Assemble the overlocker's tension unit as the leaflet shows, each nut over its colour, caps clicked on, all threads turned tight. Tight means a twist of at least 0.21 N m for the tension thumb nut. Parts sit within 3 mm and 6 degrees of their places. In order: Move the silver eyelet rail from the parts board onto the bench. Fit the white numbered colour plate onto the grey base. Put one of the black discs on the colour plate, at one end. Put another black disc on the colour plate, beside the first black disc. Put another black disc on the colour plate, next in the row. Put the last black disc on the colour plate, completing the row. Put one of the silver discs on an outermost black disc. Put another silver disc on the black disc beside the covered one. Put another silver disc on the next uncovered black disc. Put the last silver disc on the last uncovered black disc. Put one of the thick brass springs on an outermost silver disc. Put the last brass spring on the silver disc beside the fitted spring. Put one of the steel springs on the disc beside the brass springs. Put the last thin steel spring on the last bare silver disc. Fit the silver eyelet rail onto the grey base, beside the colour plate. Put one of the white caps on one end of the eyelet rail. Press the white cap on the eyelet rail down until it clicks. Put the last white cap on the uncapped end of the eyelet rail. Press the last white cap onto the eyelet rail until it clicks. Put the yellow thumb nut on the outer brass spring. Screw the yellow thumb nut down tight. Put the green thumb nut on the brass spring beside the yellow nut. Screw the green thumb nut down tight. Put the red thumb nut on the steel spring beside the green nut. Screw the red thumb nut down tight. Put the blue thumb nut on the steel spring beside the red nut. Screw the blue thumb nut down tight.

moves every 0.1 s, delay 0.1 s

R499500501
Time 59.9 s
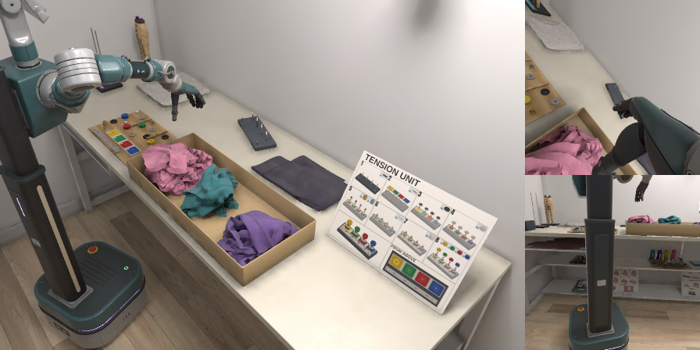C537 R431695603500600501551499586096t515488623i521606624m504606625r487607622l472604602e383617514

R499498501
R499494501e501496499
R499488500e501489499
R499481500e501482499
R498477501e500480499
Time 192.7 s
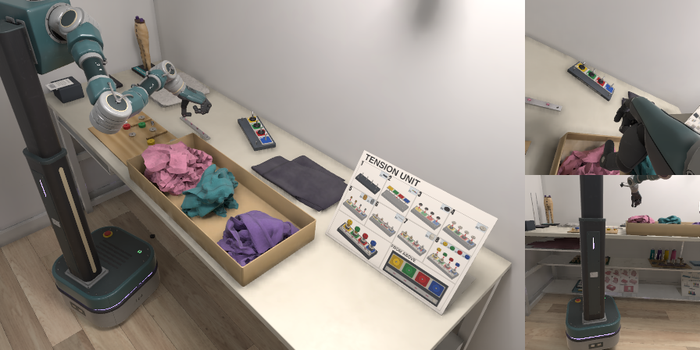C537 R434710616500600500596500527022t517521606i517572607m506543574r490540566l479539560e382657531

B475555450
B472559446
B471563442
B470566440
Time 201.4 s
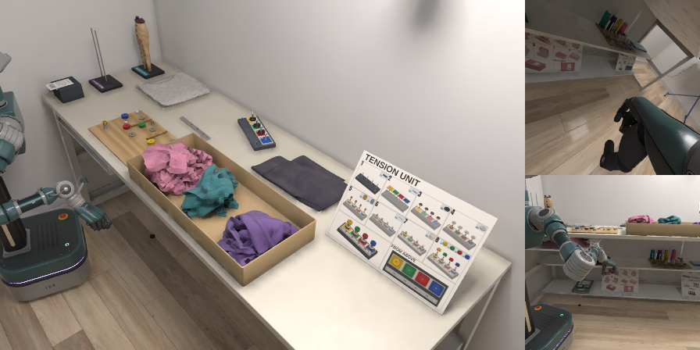C537 R332826585500600500596500473022t517521606i517572607m506543574r490540566l479539560e243773539

R500521501e500521500
R500521500e500521500
R500522500e499522500
R500521500e499522500
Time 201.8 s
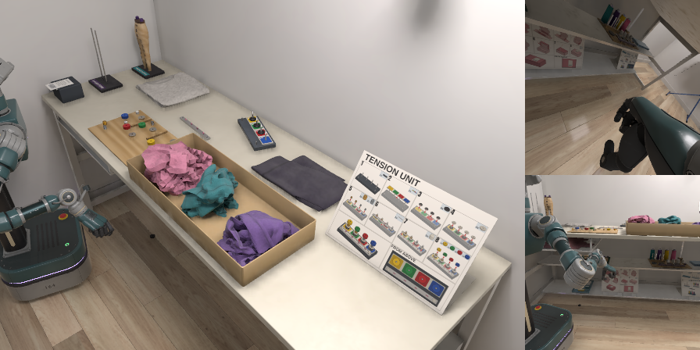C537 R332835585500600500596500473022t517521606i517572607m506543574r490540566l479539560e243782539

R500521501e500522500
R500521501e500521500
R499520501e500520500
R500520500e499520500
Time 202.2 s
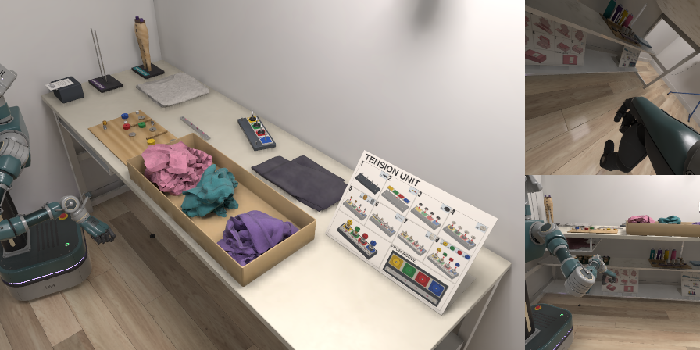C537 R332844585500600500596500473022t517521606i517572607m506543574r490540566l479539560e243791539

R500520500e499521500
R500521500e500521500
R499520501e500521500
R499520501e500521500
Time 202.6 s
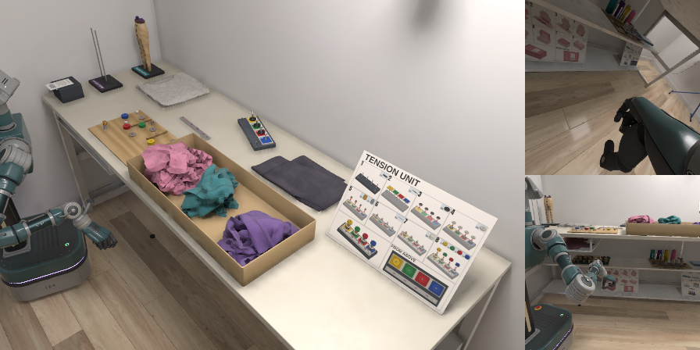C537 R332853585500600500596500473022t517521606i517572607m506543574r490540566l479539560e243800539

R500522501e500522500
R500523500e500522500
R500523500e500522500
R500521500e500522500
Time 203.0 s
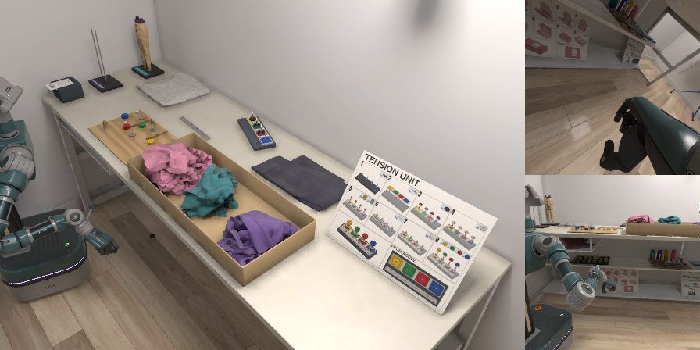C537 R332862585500600500596500473022t517521606i517572607m506543574r490540566l479539560e243809539

R500522501e500522500
R500521501e500522500
R500521501e499522500
R500521500e499522500
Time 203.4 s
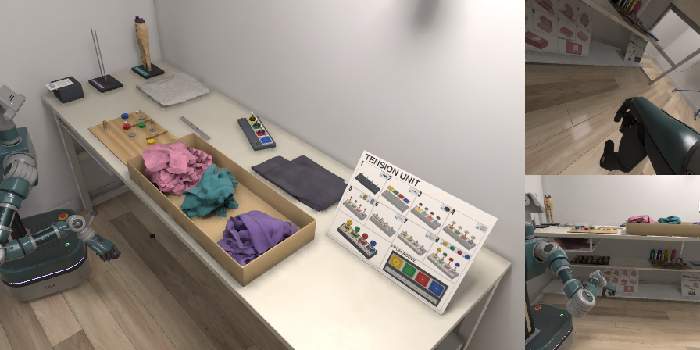C537 R332871585500600500596500473022t517521606i517572607m506543574r490540566l479539560e243818539

R500521500e499522500
R499521500e500521500
R499521501e500521500
R500522501e500521500
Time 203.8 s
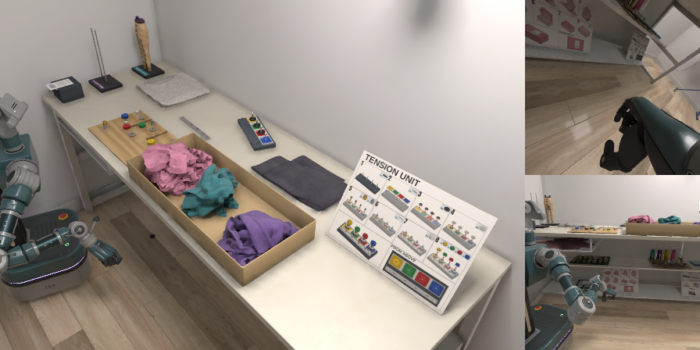C537 R332879585500600500596500473022t517521606i517572607m506543574r490540566l479539560e243826539

R500520500e500521500
R500521500e499522500
R500522500e500522500
R500522500e500522500
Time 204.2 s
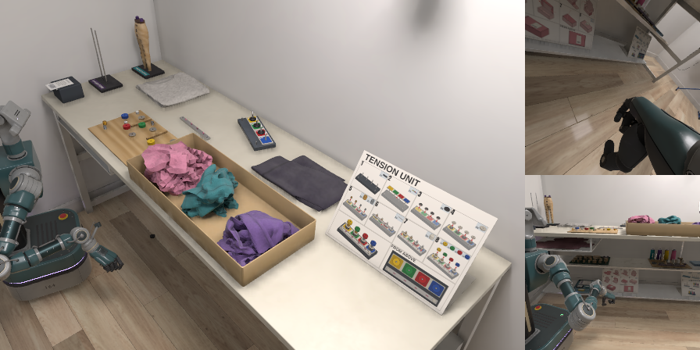C537 R332888585500600500596500473022t517521606i517572607m506543574r490540566l479539560e243835539

R500519500e500521499
R500516501e500520499
R500512501e500516499
R500508500e500510500
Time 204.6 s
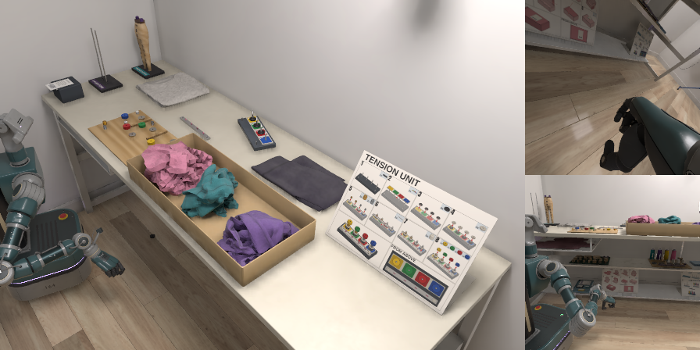C537 R332896585500600500596500473022t517521606i517572607m506543574r490540566l479539560e243843538

R500504500
hold
hold
hold
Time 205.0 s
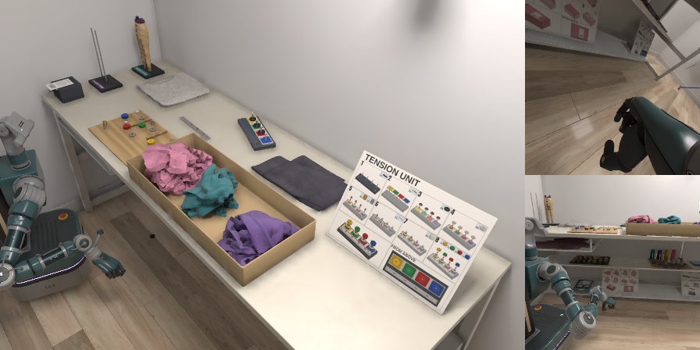C537 R332897585500600500596500473022t517521606i517572607m506543574r490540566l479539560e243844538

R502504509500498500500
R505508518500497500500
R508512530500495500500
R510515538500493500500
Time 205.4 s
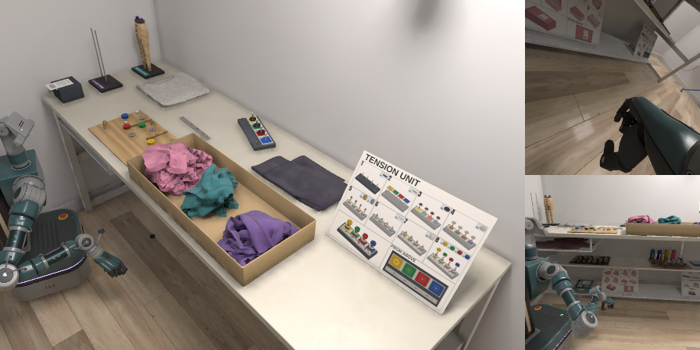C537 R334900591500600500597500477022t517521606i517572607m506543574r490540566l479539560e249847539

R512517545500491500500
R514519547500491500500
R514519549500491500500
R514519549501491500500
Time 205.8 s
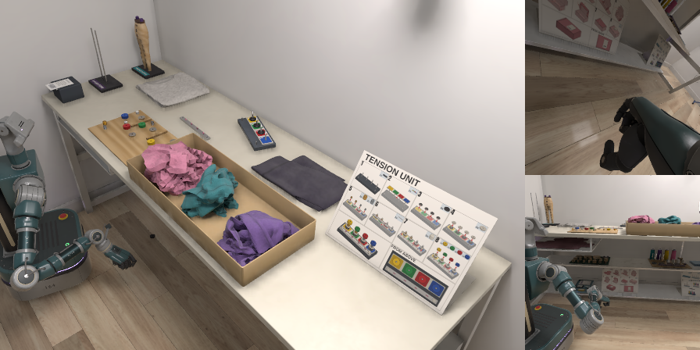C537 R339908610500600499599500489022t517521606i517572607m506543574r490540566l479539560e263857547

R513519549501490500500
R513520549501490500500
R513520549501491499500
R512519550501491499500
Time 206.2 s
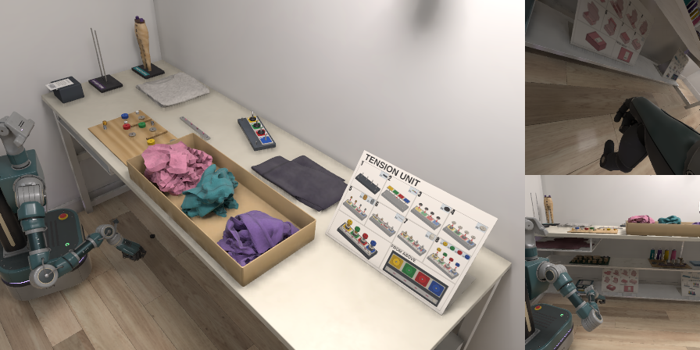C537 R345916630500600500600500503022t517521606i517572607m506543574r490540566l479539560e272869561

R509519550500491500500
R506518551500491500500
R502518551501491500500e514517535
R499517551501491499500e512514534
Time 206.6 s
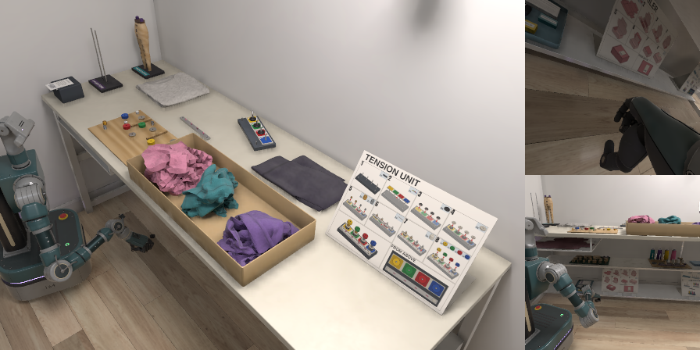C537 R348923651499600500599501516022t517521606i517572607m506543574r490540566l479539560e278878577

R497517551501490499500
R495516552500490500500
R493516552500491500500
R493516551501491500500
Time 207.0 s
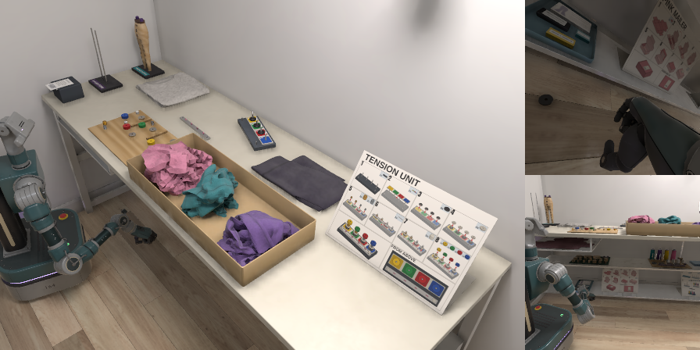C537 R346930673500600499596501529022t517521606i517572607m506543574r490540566l479539560e282883592

R492516551501491500500
R493516551500491499500
R492517551500491499500
R493519548501491500500e507500537
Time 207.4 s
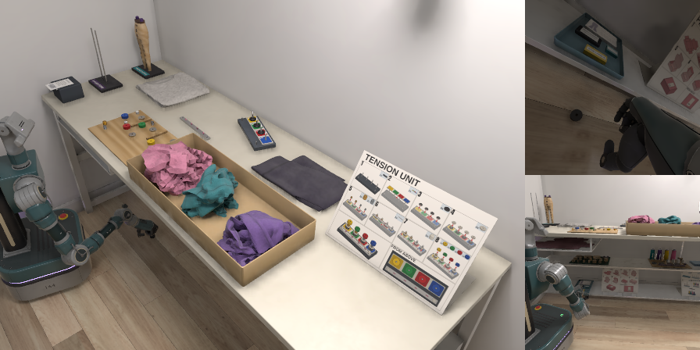C537 R343937694500600499591500541022t517521606i517572607m506543574r490540566l479539560e284885608

R494521542501492500500e506498533
R496521533500493500500
R497518520500495500500
R498514509501497500500
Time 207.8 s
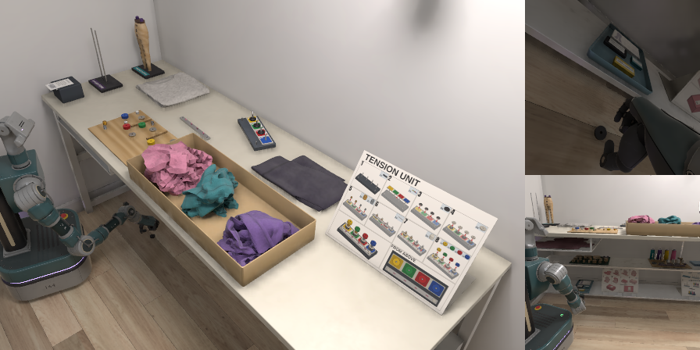C537 R341946708499600499587501550022t517521606i517572607m506543574r490540566l479539560e286884620

R499509503
hold
hold
hold
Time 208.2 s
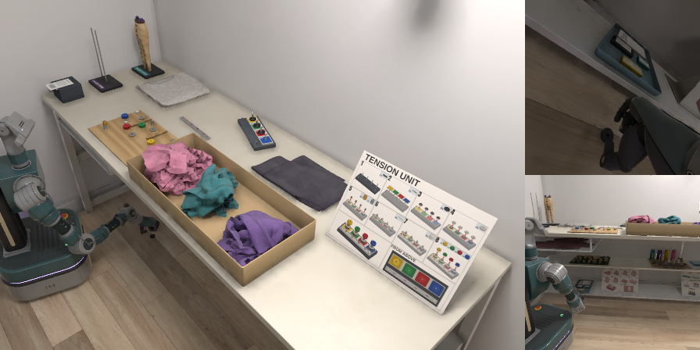C537 R341948709500600500586500551022t517521606i517572607m506543574r490540566l479539560e285884621

hold
hold
R501499499
R501499498
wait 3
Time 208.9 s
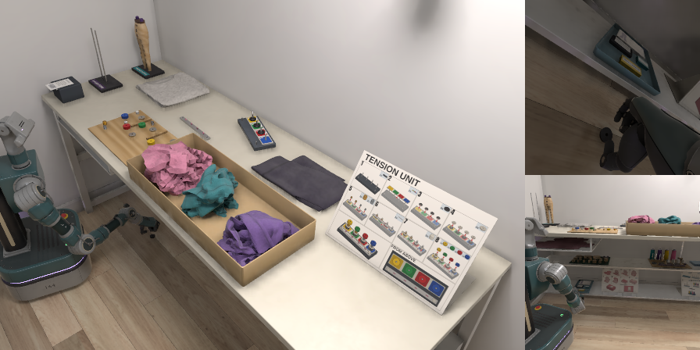C537 R341948708500600500586500551022t517521606i517572607m506543574r490540566l479539560e285884621

Rt500499501i500501502
Rt501495509i499508511
Rt501484516i498520517
Rt501473516i498526514
Rt498473508i500520506
hold
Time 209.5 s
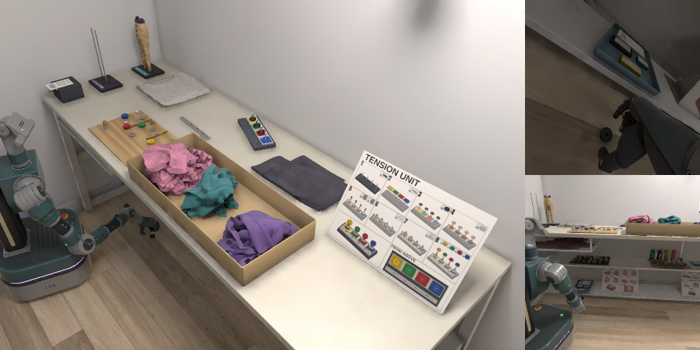C537 R341948708500600500586500551056t518500625i514597625m506543574r490540566l479539560e285884621

Rt498492498i501506499
Rt499497499
hold
R500500500500499500500t500506502i500498501
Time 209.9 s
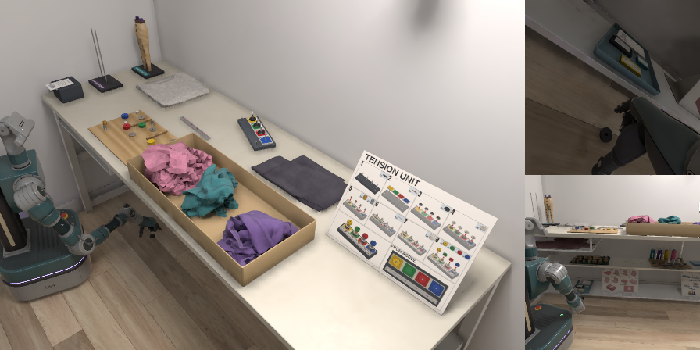C537 R341948708500600500586500551071t515488623i515604624m506543574r490540566l479539560e285884621

R501500500502498501500t500512501i500492501
R502500499505497503500i500488501
R502500498508496505500t499511500i499488500
R502501498509495506500t499511500i499489500
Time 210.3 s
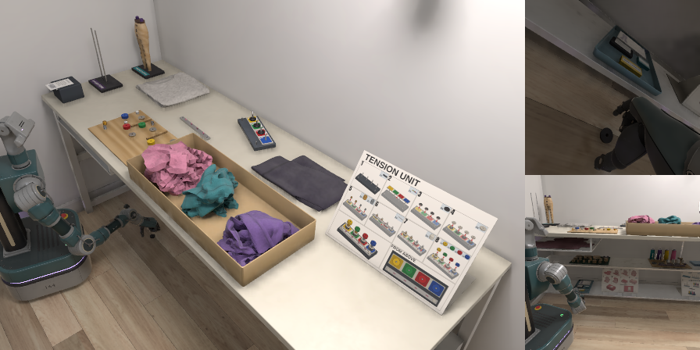C537 R341948708495600506584500554052t515500624i515592625m506543574r490540566l479539560e287884618

R503501497509495506500t500512500i500488500
R503501497509495506500t500512500i500488500
R503501497509495506500t500511500i500489500
R502501498509495507500t500503500i500495500
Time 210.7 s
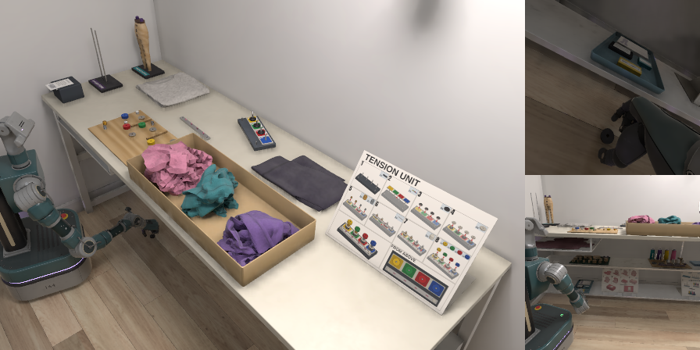C537 R342949708486597518580500561031t515515625i515577625m506543574r490540566l479539560e290882613

R503501498509495507500t500502500i500497500
R503501498509495507500t500502500
R502501498509495507500t500499500
R502501498509495507500t501504499i501494499m500500499r500500499l500500499
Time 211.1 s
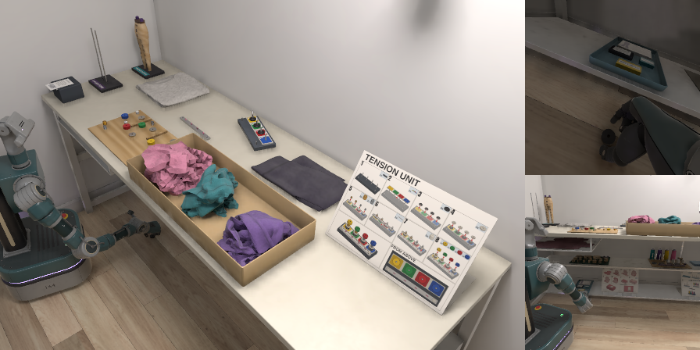C537 R343949707475593528575500566027t515517625i515575626m506543574r490540566l479539560e296879610

R503501498508495508500t500502500i500499500m500500501l501500500
R503501498508495508500t500505499i500496499m499500500
R503501498508495508500t500501500i500502500m500500501
R502501498508495508500i500502500
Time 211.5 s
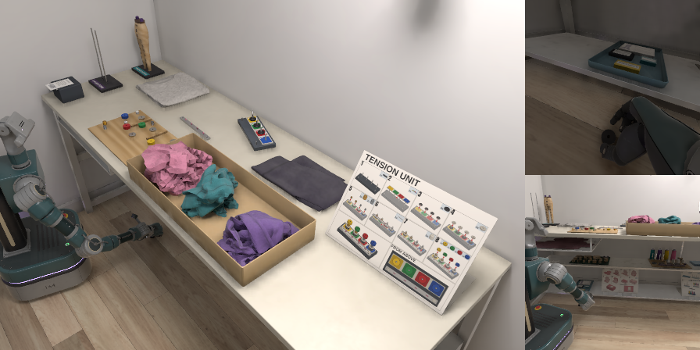C537 R344950706463586536570500571022t515521624i515572625m506543574r490540566l479539560e300877611

R503500499507495507500
R502500500506496506500
R501500500
R500500500502499501500
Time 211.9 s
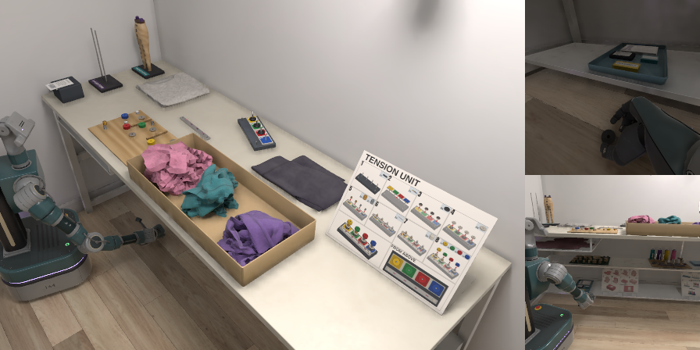C537 R344950706454579540566500575024t515520624i515574625m506543575r490540566l479539560e300877616

hold
R499499500500500500500
hold
hold
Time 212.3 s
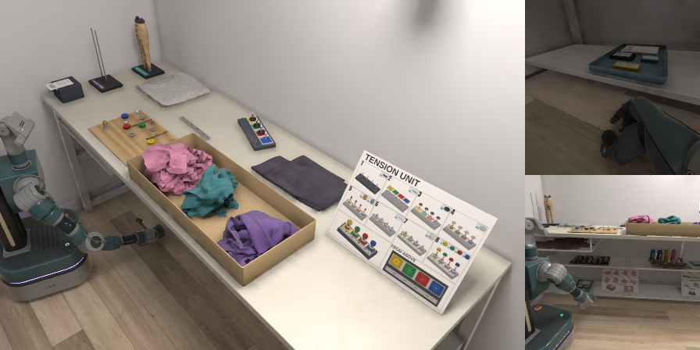C537 R344950706454579541566500575024t515520624i515574625m506543575r490540566l479539560e299877616

R500500500
R500502501
R499503501
R499504501
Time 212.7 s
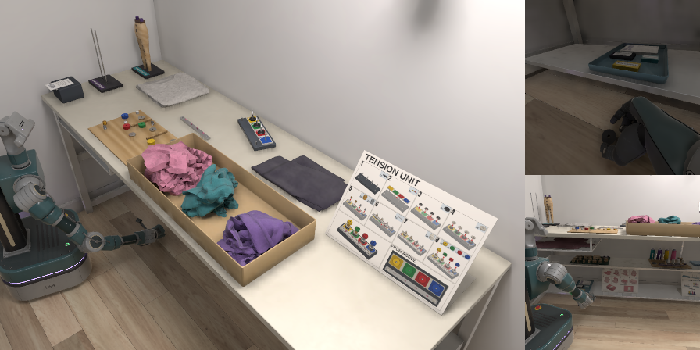C537 R344951707454579541566500575024t515520624i515574625m506543575r490540566l479539560e299877617

R499505500
R500504500
R500504500
R500504500
